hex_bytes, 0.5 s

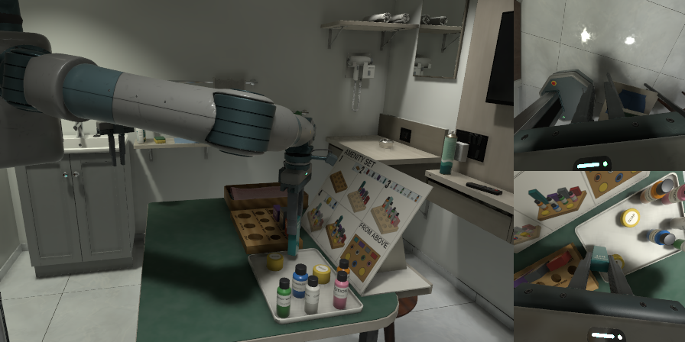R 109 421 913, 0 100 0, -38 0 -93, 33. L -539 393 1423, 0 100 0, 79 0 62, 22. Base. Camera 525, 1 28 96, 100 -2 0

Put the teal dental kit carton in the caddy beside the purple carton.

5135F778980E81246EC5C800800800800800800D4D800800800
